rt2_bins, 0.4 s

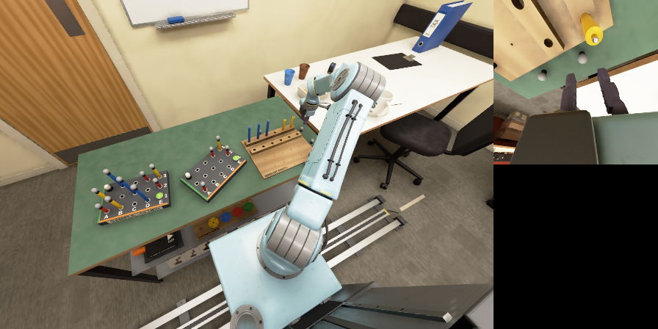R 520 -421 79, 1 0 -100, 96 -27 1, 30. Camera 6 153 698, 52 -25 -81, -43 -90 0

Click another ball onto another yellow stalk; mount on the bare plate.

0 128 125 111 129 128 131 149
